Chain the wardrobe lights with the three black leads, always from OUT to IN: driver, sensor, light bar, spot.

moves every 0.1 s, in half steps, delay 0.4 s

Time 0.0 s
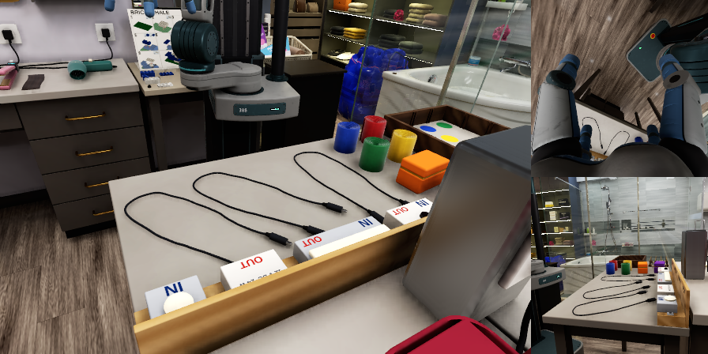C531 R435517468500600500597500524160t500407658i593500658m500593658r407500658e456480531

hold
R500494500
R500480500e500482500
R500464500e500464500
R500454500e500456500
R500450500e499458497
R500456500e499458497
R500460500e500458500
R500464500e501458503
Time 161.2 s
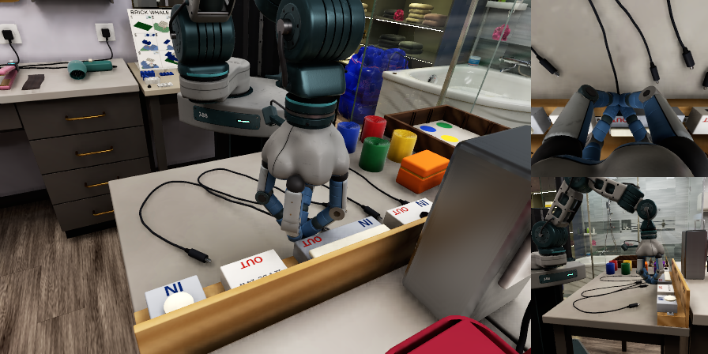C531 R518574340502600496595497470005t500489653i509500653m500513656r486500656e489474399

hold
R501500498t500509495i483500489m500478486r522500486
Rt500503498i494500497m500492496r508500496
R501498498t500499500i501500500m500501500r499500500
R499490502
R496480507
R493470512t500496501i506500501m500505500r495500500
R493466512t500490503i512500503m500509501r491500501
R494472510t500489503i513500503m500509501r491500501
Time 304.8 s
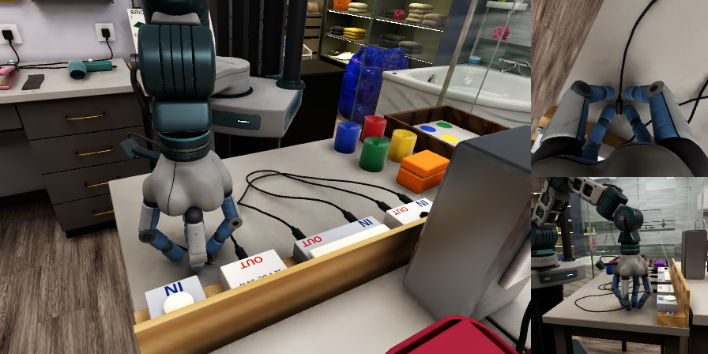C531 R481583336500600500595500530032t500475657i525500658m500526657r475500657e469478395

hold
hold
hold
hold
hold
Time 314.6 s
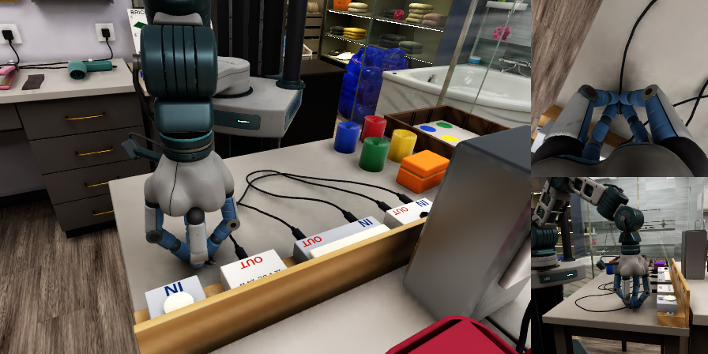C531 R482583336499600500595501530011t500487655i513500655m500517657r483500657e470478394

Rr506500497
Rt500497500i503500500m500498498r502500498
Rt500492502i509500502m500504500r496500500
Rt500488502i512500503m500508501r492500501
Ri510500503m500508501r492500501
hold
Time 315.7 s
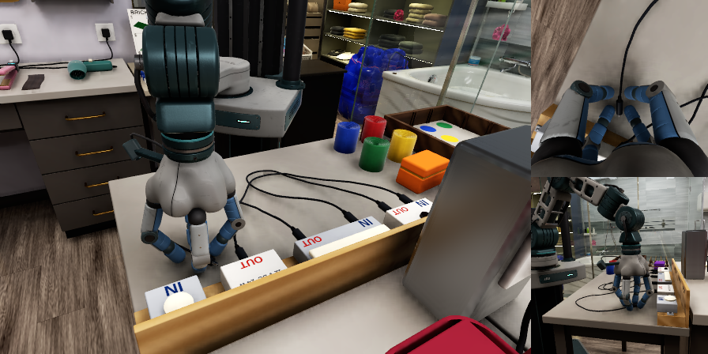C531 R482583336499600500595501530031t500475657i525500657m500525657r475500658e470478394

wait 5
R498500499
Rt500506500i495500500m500495500r506500500
Rt500510500m500490500
Rt500505500i495500500m500493500
Rt500505500i494500500m500495500r506500500
Ri494500500m500497500r505500500
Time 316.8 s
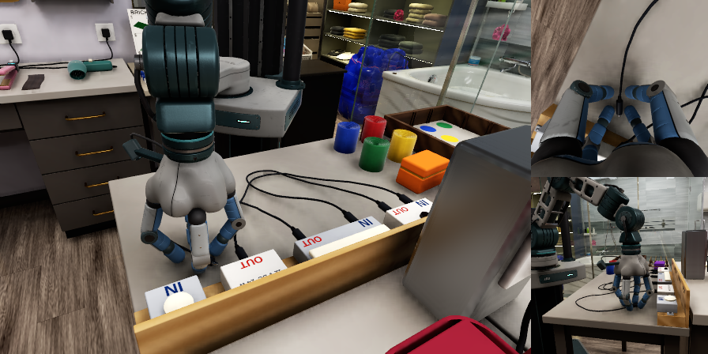C531 R482583336499600500595501530033t500474657i526500658m500526657r474500658e470478394

Rt500503499i496500498m500496498r505500498
Rt500508495i488500493m500486493r514500492
R500500500t500501500i499500500m500497500r504500499
hold
Rt500501500i498500499m500493496r508500496
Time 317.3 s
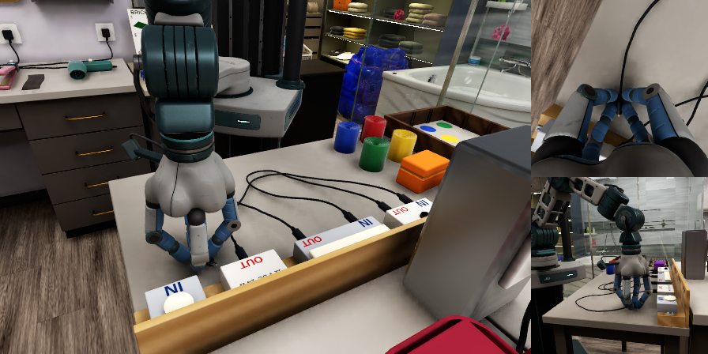C531 R482583336499600500595501530016t500483658i518500658m500518658r481500658e470478394

R503500499t500508495i487500492m500482490r518500490
R505502498t500499501i501500501m500498499r503500499
Rt500496502i505500503r502500500
R503502499t500494504i508500505
Rt500496502i504500503
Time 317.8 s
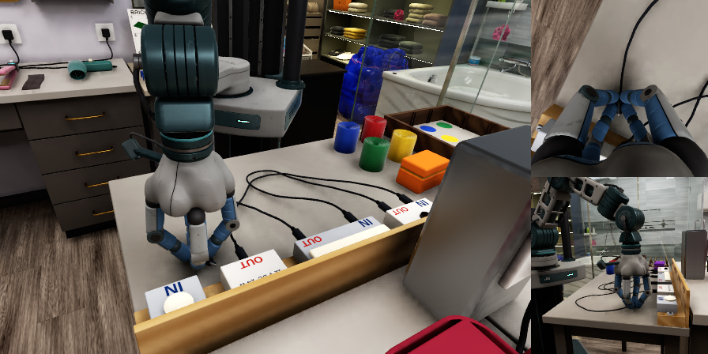C531 R482583336499600500595501530012t500486657i514500656m500517658r482500658e470478394

Rt500499501i501500501r503500500
Rt500501499m500499500
hold
Rr503500499
hold
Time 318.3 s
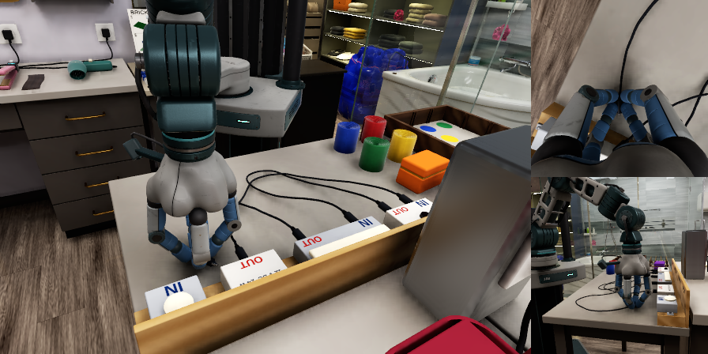C531 R483583335500600500595501530013t500483658i516500658m500516657r483500658e470478394

Rt500490500i509500499m500509500r493500498
Ri510500499m500511500r490500498
Rm500512500r489500499
R500500500i504500500m500506500r493500500
Rt500499500m500503500r498500501
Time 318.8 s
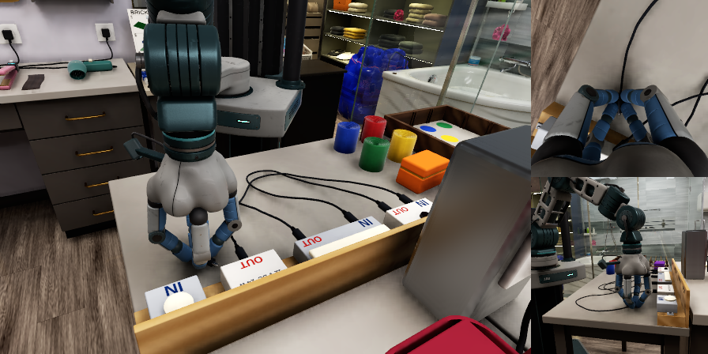C531 R483583335500600500595501530013t500485657i516500658m500517658r484500658e470478394

hold
hold
hold
hold
Rm500499500
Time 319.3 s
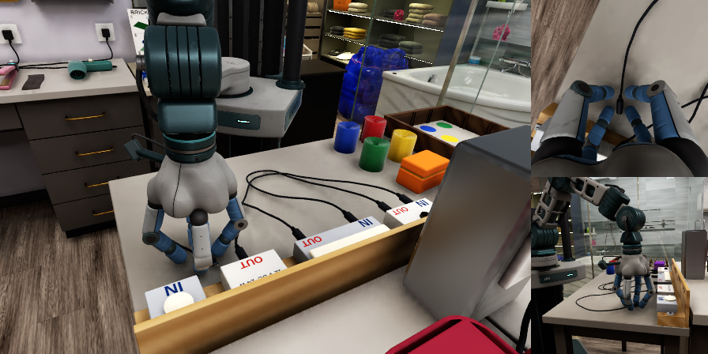C531 R483583335499600500595501530034t500474657i526500657m500527657r473500657e470478394

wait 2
R499500502
hold
R499500502
Rt500505500i495500500m500495500r506500500
Rt500503500i497500499m500497499r503500499
Rt500509496i485500494m500486494r515500494
Rt500505500i496500500m500496500r505500500
Rt500503501r502500501
Ri501500503m500506503r494500503
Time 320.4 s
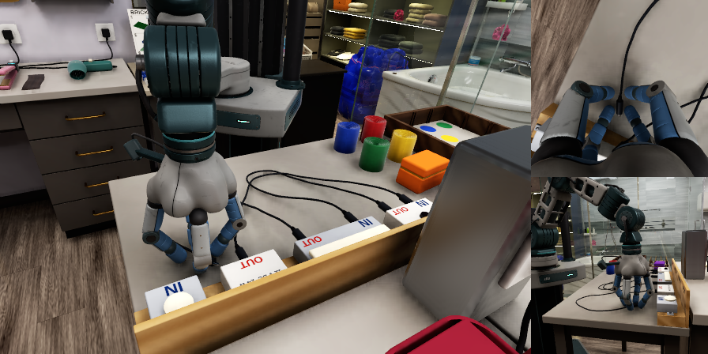C531 R482583336499600500595501530031t500475657i525500657m500526657r475500658e470478394

Rt500502501i498500502
Rt500505498i494500497m500493497r507500497
Rt500506497i493500496m500490496r511500496
Rt500501500i500500501m500497500r504500500
Rt500502499i496500498m500497498r504500498
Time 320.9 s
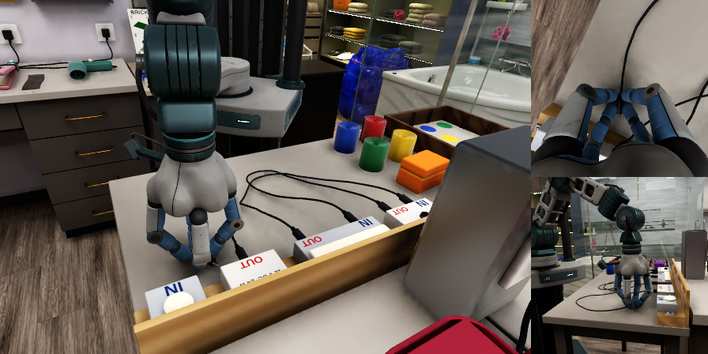C531 R482583336499600500595501530019t500482657i518500657m500521657r480500657e470478394

Ri496500499
Ri496500498m500496498
hold
R501500498
R504500497
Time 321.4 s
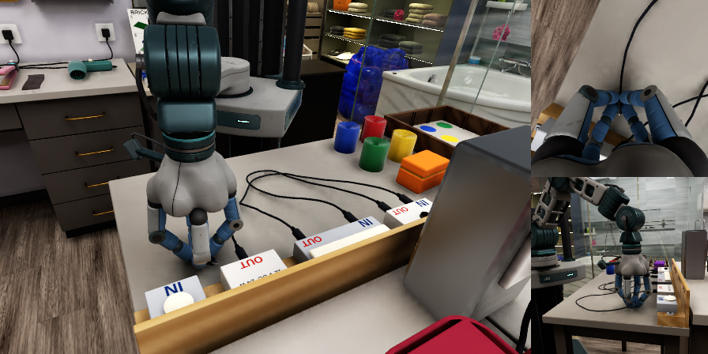C531 R482583336499600500595501530011t500487656i513500655m500517656r483500656e470478394

hold
hold
hold
hold
Rt500499500i499500499m500498499r502500499
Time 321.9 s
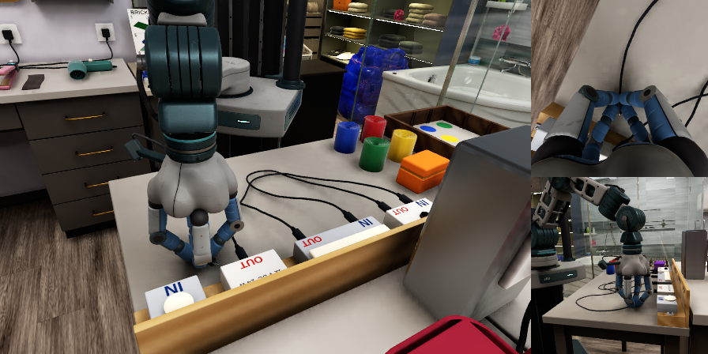C531 R483583335499600500595501530010t500488655i512500655m500517655r484500656e470478394

Rt500494501i505500501m500502500r498500500
Rt500489502i512500502m500507501r492500501
Rt500488502i514500503m500509502r491500502
Rm500509502r491500502
Ri505500501m500504501r496500501
Rm500503501
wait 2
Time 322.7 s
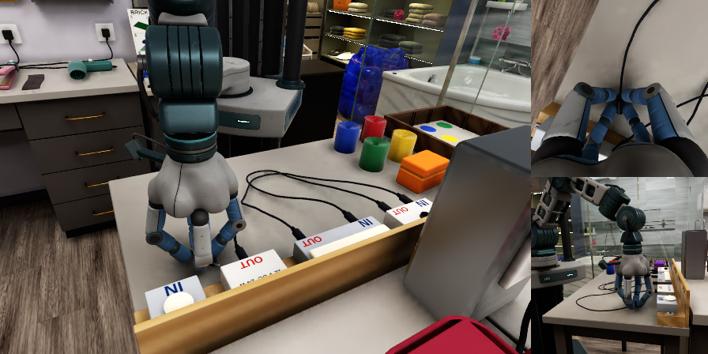C531 R483583335499600500595501530025t500478657i521500657m500522656r478500657e470478394

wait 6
Rm500500501
R497500501m500500501
Rm500499500
R500500500
Rt500506500i494500500m500493499r505500500
Rt500510500
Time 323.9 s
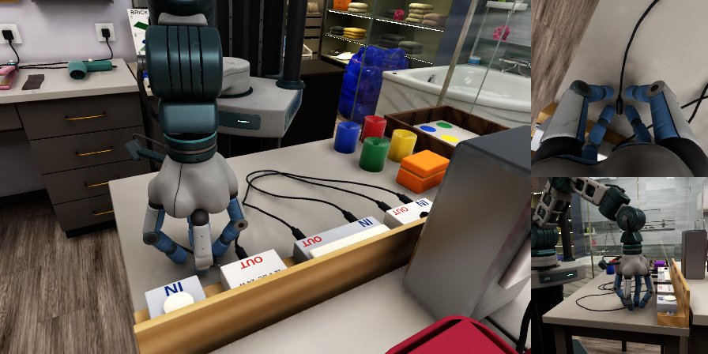C531 R483583335499600500595501530033t500474657i526500658m500527658r474500658e470478394

Rt500505500r505500500
Rt500505500i494500500m500495500r505500500
Rm500496500r505500500
Rt500503499i496500498m500497498r504500498
Rt500510496i486500493m500485493r515500493
Rt500515492i477500487m500476487r524500487
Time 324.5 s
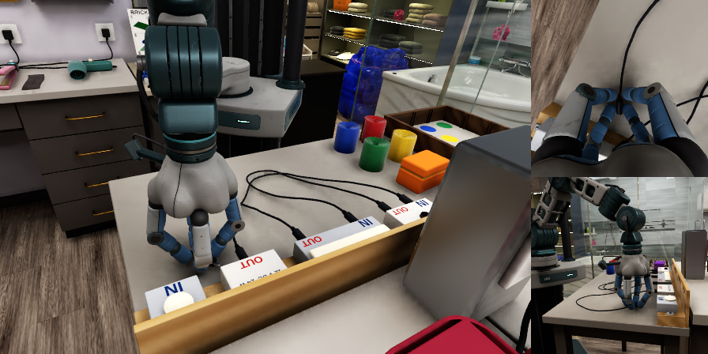C531 R483583335499600500595501530019t500482657i521500658m500520657r479500658e470478394

Rt500512493i481500489m500479488r522500488
Rt500504498i492500496m500488494r513500494
R503502499m500488494r512500494
Ri493500496m500490494r511500494
R504502497t500501500i498500499m500495497r506500497
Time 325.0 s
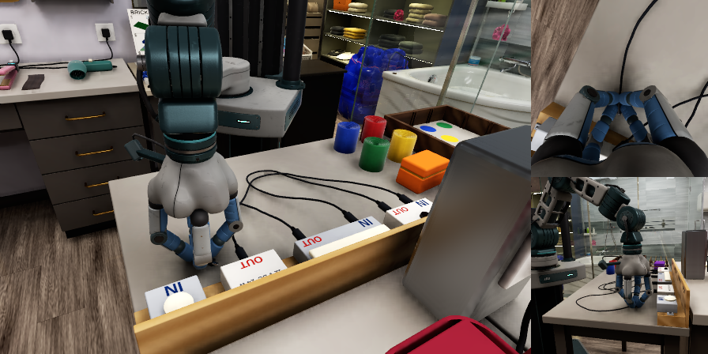C531 R483583335499600500595501530005t500490655i510500654m500514656r485500656e470478394

Rt500499500i499500500m500496498r505500498
hold
hold
Ri499500500m500497499r503500499
Rt500501500i500500499m500500499r500500499
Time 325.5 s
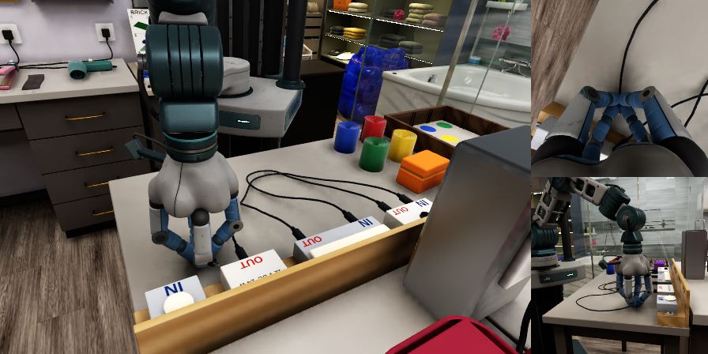C531 R483583335500600500595500530005t500490655i510500654m500514656r485500656e470478394

Rt500498500i502500500m500502500r498500500
Rt500496500i505500500m500504500r496500500
Rt500489501i511500501m500510500r490500500
Rt500489502i512500502m500513501r488500501
Rt500491502i510500502m500512502
Ri506500502m500506502r497500501
Rt500498501m500503502r501500501
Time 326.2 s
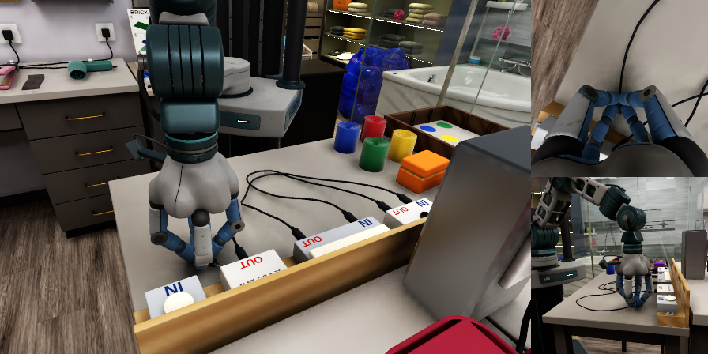C531 R483583335499600500595501530010t500487655i512500655m500516656r483500656e471478394

Rr502500500
Rt500499500i501500500
Ri501500500m500500501
Ri501500500m500499500
hold
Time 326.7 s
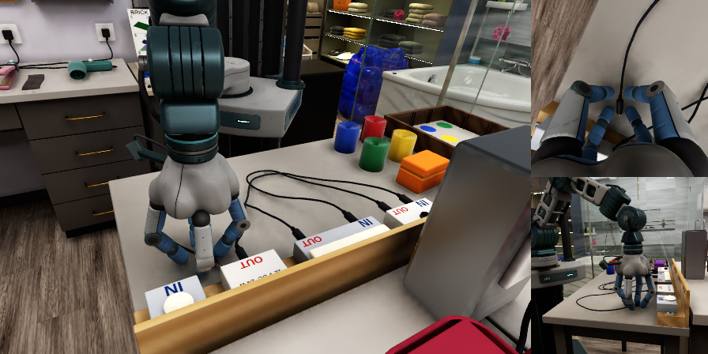C531 R483583335499600500595501530035t500475658i525500657m500529658r473500658e471478394

Rm500499499
Rm500499499
hold
R499500502500502500500m500499500
R499500502500506500500
R499500502500508500500
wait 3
Rt500510500i490500500m500490500r510500500
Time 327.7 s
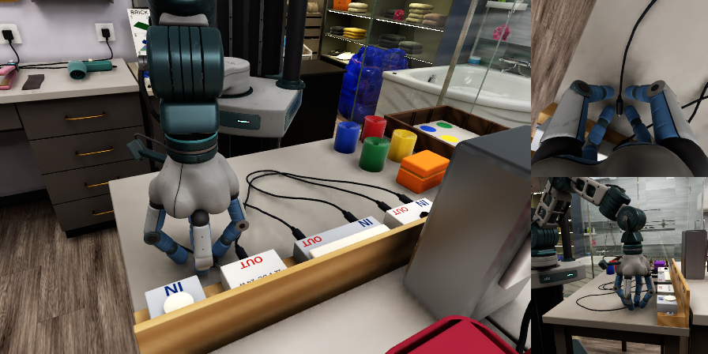C531 R483583335499600500596501528032t500474657i526500657m500526657r474500657e471478394

Rt500505498i491500497m500491497r509500497
Rt500503500i496500500m500496500r503500500
Rt500504500i496500500m500496500r504500500
Rt500502501i498500501m500502501r497500501
Rt500504501
Rt500504498i493500497m500492497r508500497
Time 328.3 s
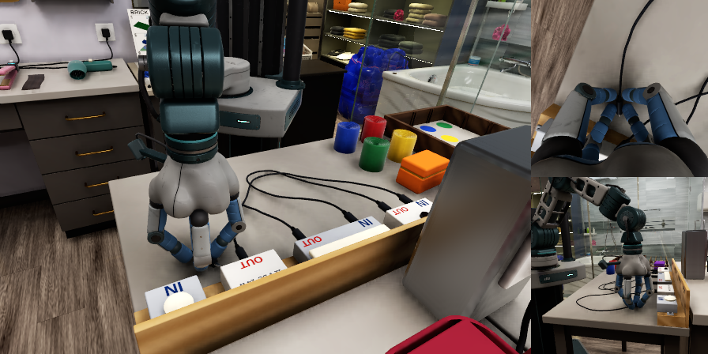C531 R483583335499600500596501526019t500481656i518500656m500519656r481500656e471478394

Ri493500497m500490497
Rt500503498
Rm500493497
Rr507500497
R500500500
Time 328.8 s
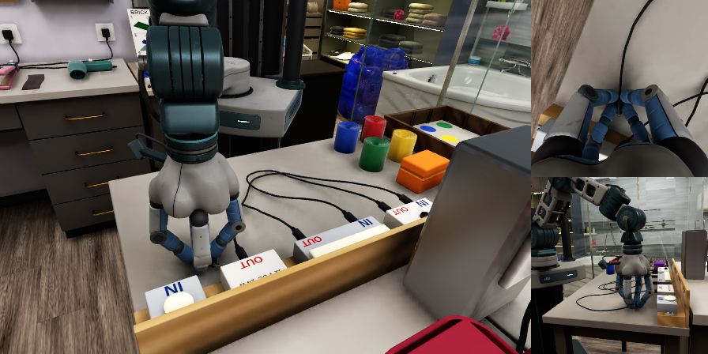C531 R483583335499600500596501526013t500485656i514500656m500517657r482500656e471478394

R503500499
R504500497
hold
hold
hold
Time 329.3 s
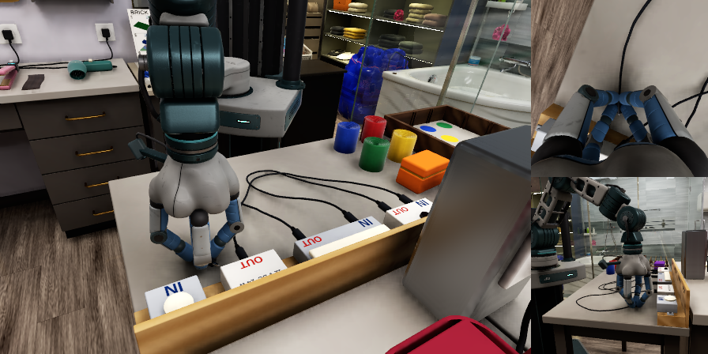C531 R483583335499600500596501526010t500486655i512500655m500516657r483500657e471478394

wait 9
R494498510500506500500
R486496522500512500500
R480496528500514500500
R479498529500516500500
R482500529501516498500
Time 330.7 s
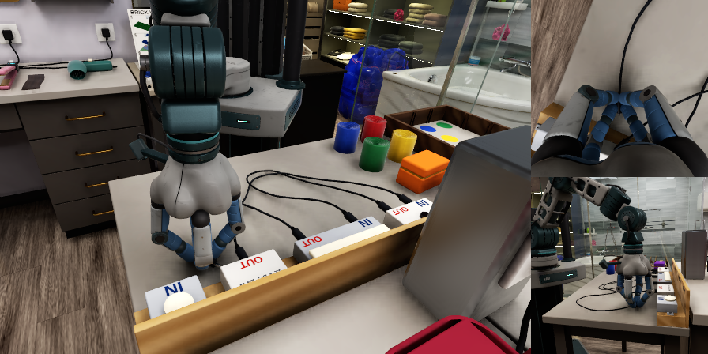C531 R484583335499600500597501526010t500486655i512500655m500516657r483500657e471478394

R482500529501514498500
R485502523500512500500
R489504515500508500500
R494504506502504501500
hold
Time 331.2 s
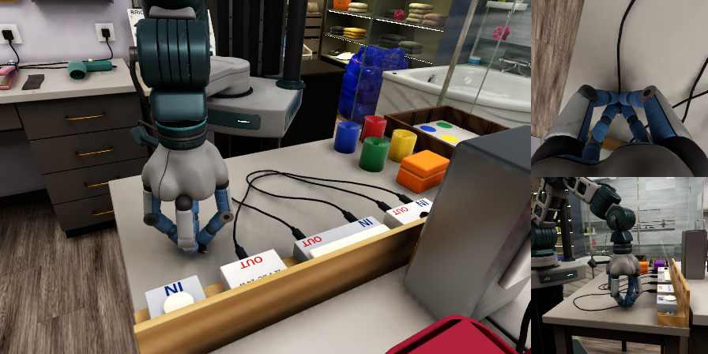C531 R479583342500600500599500513010t500487655i511500655m500516657r483500657e467474399

R500500500
hold
hold
Ri499500500m500497499r504500499
Ri501500500m500499500r501500500
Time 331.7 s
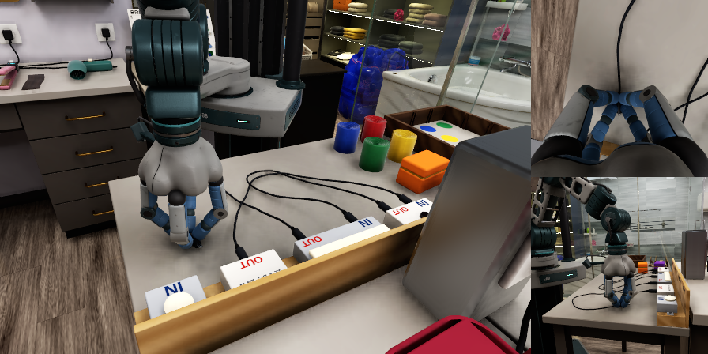C531 R477583345500600500600500507010t500487655i511500655m500516657r483500657e466473400

Rt500498500i502500500m500502500r498500500
Rt500495500i505500500m500504500r496500500
Rt500491501i510500501m500509500r492500500
Rt500491502i511500502m500510500r491500500
Rt500493502i509500502m500507500r494500500
Rt500496501m500502500r498500500
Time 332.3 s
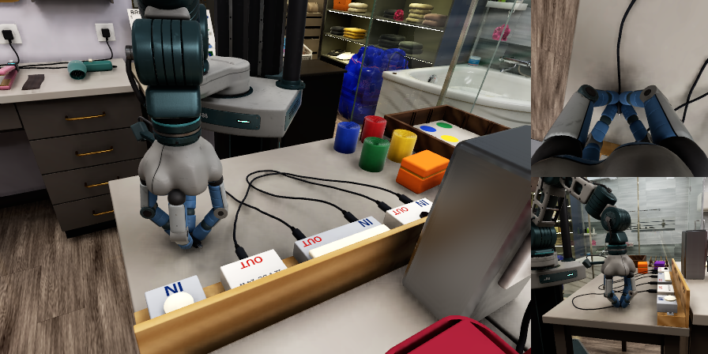C531 R477583345500600500600500507013t500486655i513500655m500517657r481500657e466473400

Ri503500501r501500500
hold
Rt500499500
Ri501500500
hold
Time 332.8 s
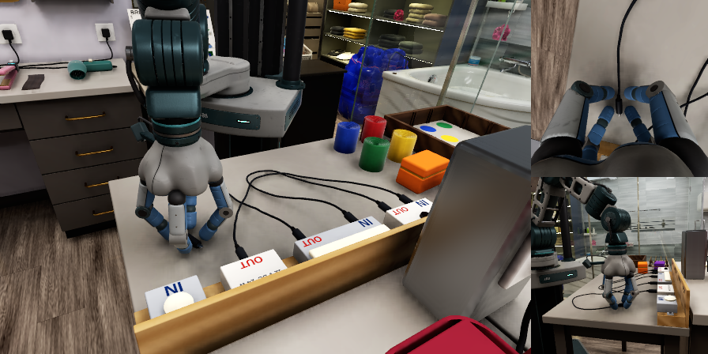C531 R477583345500600500600500507032t500475657i524500657m500526657r473500657e466473400

hold
R497500501498496499500
R496500500498494499500
R497500501500496500500
R500500500
hold
Rt500506500i494500500m500495500r505500500
Rt500502499i496500499m500497499r503500499
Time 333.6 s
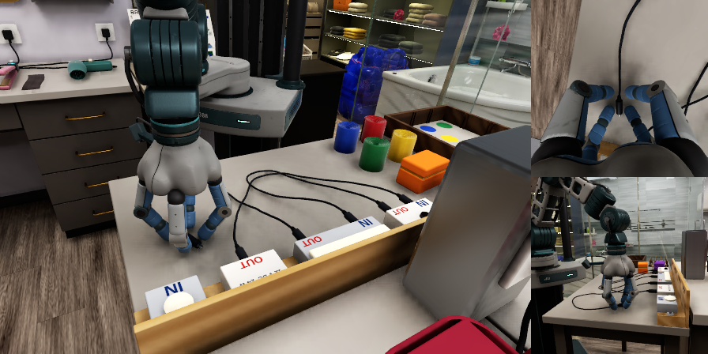C531 R476583345500600500600500509033t500474657i526500657m500526657r474500657e466473401

Rt500510496i485500494m500485494r515500494
Rt500505500i495500500m500496500r504500500
Rt500502501i498500501
Rt500500502i501500503m500506503r493500503
Rt500501499i498500499m500498499r502500499
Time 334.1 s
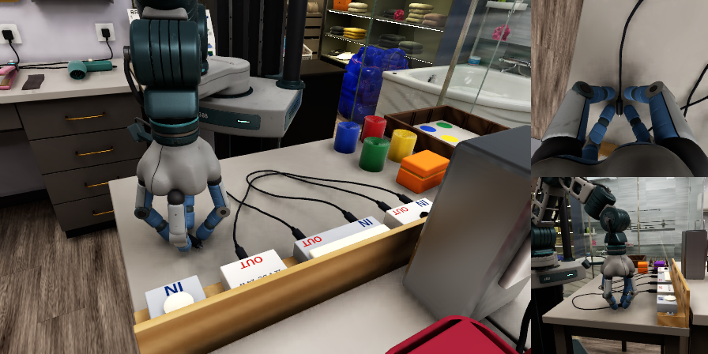C531 R476583345500600500600500510027t500477657i522500657m500523657r477500657e466473401

Rt500504498i494500497m500494497r506500497
Rt500505497i493500496m500491496r509500496
Rt500503499i496500498m500495498r506500498
Rt500501500
hold
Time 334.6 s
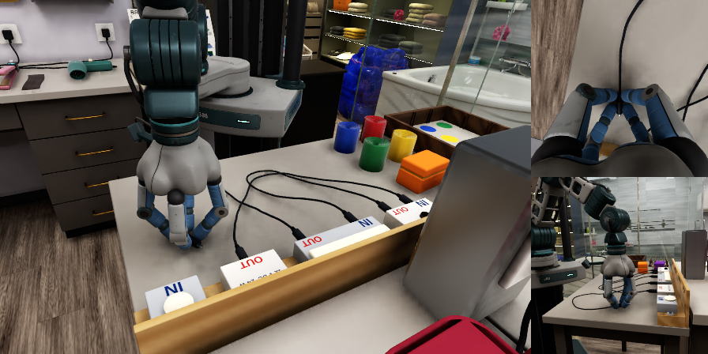C531 R476583345500600500600500510019t500482657i517500657m500520657r480500657e466473401

hold
hold
hold
hold
hold
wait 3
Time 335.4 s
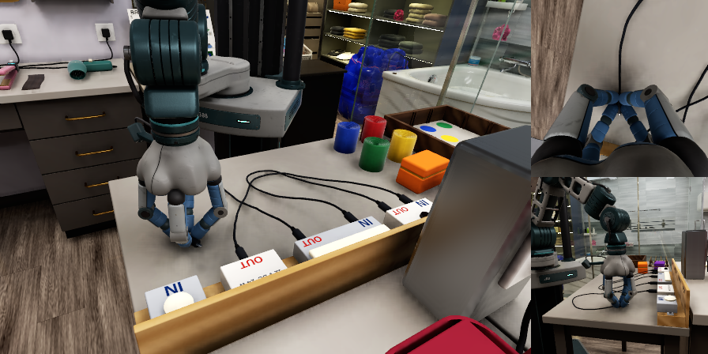C531 R476583345500600500600500510011t500486655i512500654m500516655r484500656e466473401

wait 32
R501500498
R504500497
R504500497
hold
hold
hold
hold
Rt500498501i503500501m500499500r501500499
Rt500493502i509500503m500505502r495500501
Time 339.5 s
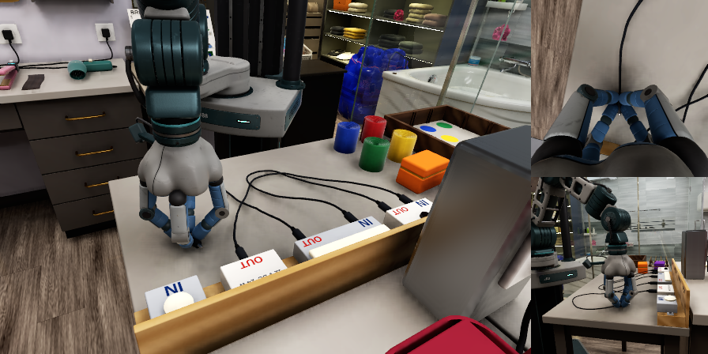C531 R477583345500600500600500510011t500486655i512500654m500516655r484500656e466473400

Rt500489502i513500503m500509502r491500502
Ri512500503m500510502r491500502
Rr493500501
Rm500503500
Rt500499500i501500500r499500500
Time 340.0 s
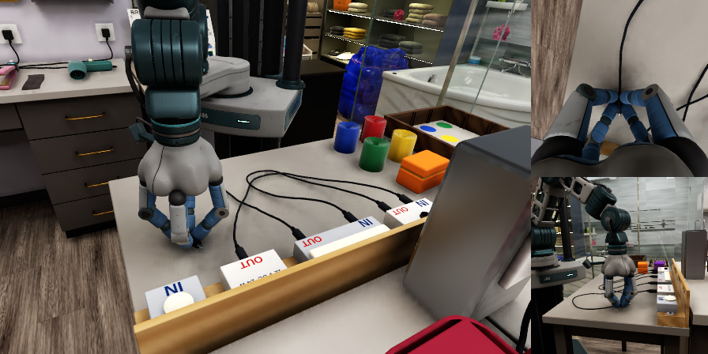C531 R477583345500600500600500510017t500482656i516500656m500518656r482500656e466473400

hold
hold
hold
hold
hold
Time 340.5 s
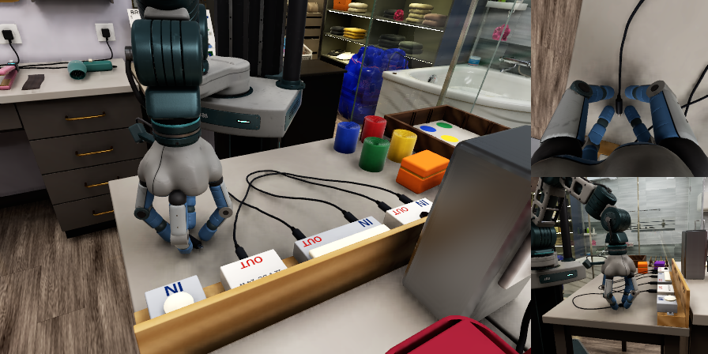C531 R477583345500600500600500510033t500474657i526500658m500526657r474500657e466473400

hold
R498500499
R497500501
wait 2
R500500500
Rt500505500i495500500m500495500r506500500
Rt500510500m500490500r510500500
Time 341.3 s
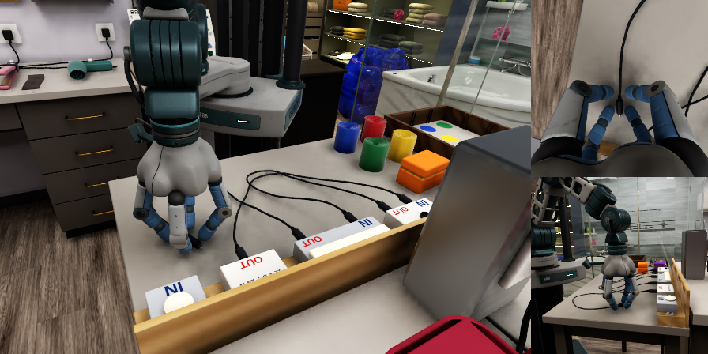C531 R476583345500600500600500510033t500474657i526500658m500526657r474500657e466473400

Rt500507500i495500500r505500500
Rt500505500i495500500m500495500r505500500
Rt500503500i495500500m500501500r501500500
Rt500502499i496500498m500495498r505500498
Rt500508496i488500494m500485493r514500493
Rt500513492i481500488m500477487r523500487
Rt500510494i484500490m500479488r520500488
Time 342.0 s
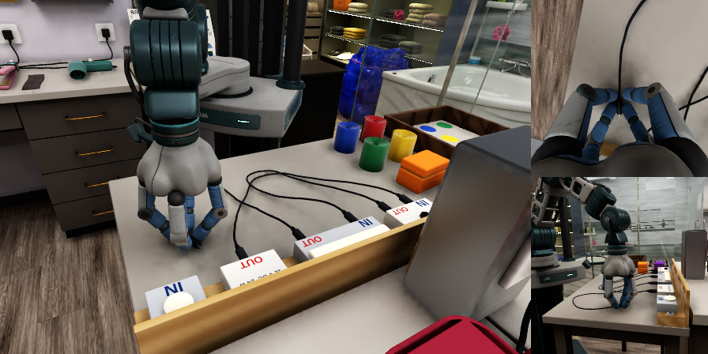C531 R476583345500600500600500510017t500482657i520500658m500519658r480500658e466473400

R501500498t500502498i496500497m500485492r514500492
Rt500503499i495500497m500485492r514500492
R504500497i494500497m500484492r515500492
Ri495500497
Rt500499500i501500500m500490495r509500495
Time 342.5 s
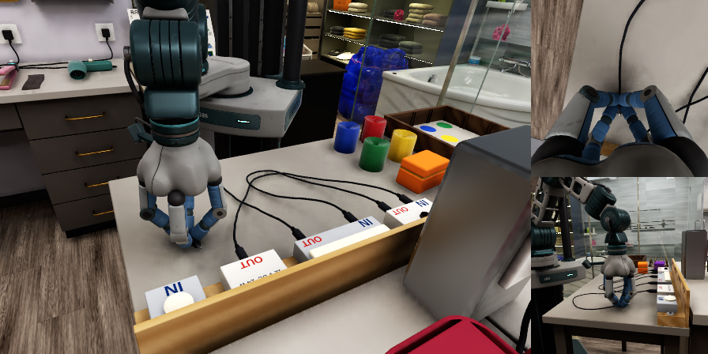C531 R476583345500600500600500510007t500490654i510500653m500515656r484500656e466473400

Rt500497501i504500502m500495497r505500497
hold
R500502500i502500501r505500498
hold
hold
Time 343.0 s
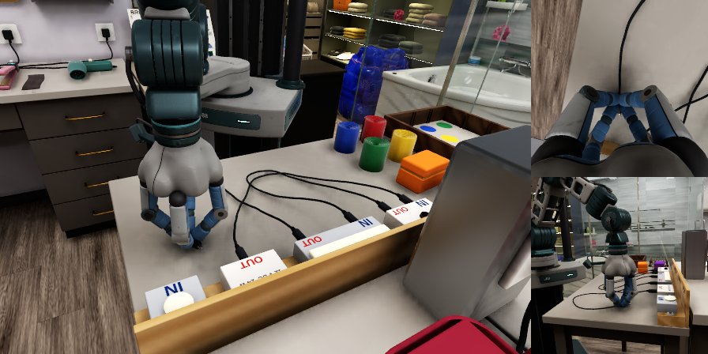C531 R477583344500600500600500510007t500489654i510500653m500515656r484500656e466473400

Rt500499500i501500500m500496498r504500498
Rt500495502i506500502m500502500r498500500
Rt500490502i511500503m500508501r492500501
Rt500489502i512500503m500510501r491500501
Rm500510501r491500501
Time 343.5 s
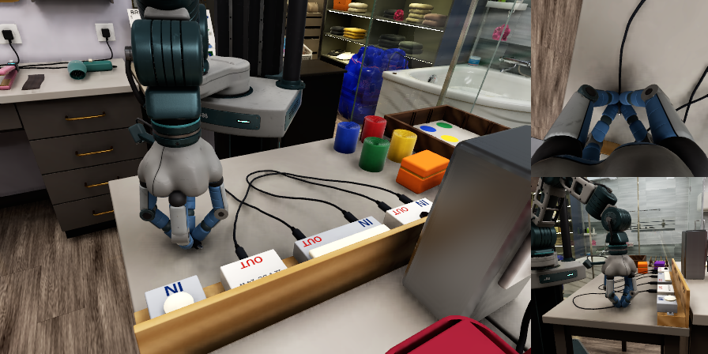C531 R477583344500600500600500510010t500487655i513500654m500516656r484500656e466473400

Rm500505501r495500501
Rr498500500
hold
Rm500499500
hold
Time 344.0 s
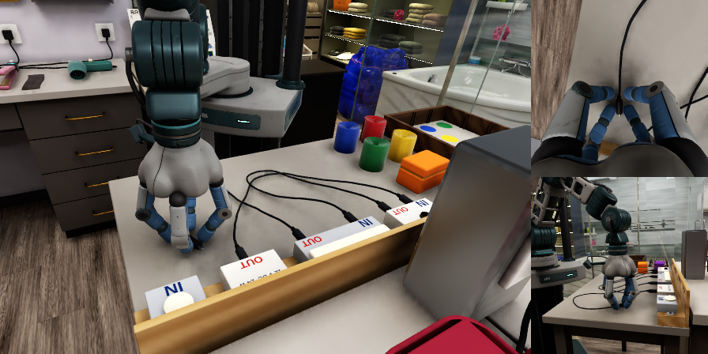C531 R477584345500600500600500510030t500475657i524500657m500525657r476500657e466473400

hold
hold
hold
hold
R497498501
hold
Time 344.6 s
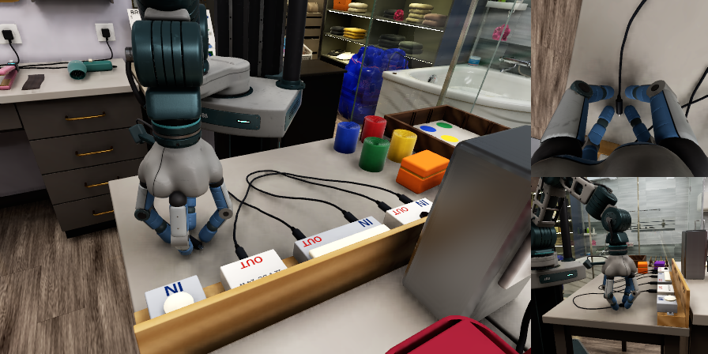C531 R477583344500600500600500510032t500474658i526500658m500526658r474500657e466473400

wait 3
Rt500505500i494500500m500495500r505500500
Ri490500500r511500500
Rt500505500i495500500m500495500
Rt500505500i495500500m500495500r505500500
Rt500505500i497500500m500495500r503500500
Rt500503499i494500498m500495498r504500498
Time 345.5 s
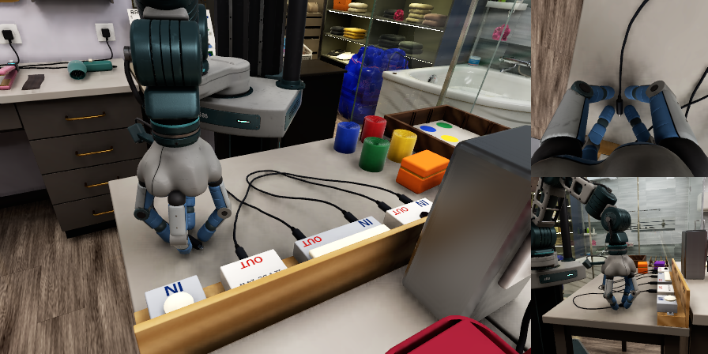C531 R477583345500600500600500510028t500477658i524500658m500524658r476500657e466473400

R497500501t500508495i485500492m500485492r515500492
Rt500513491i477500486m500476485r524500485
R500500500t500508495i486500491m500482490r518500490
Rt500499500i497500498m500493496r509500496
R504500497t500502499i493500496m500490494r512500493
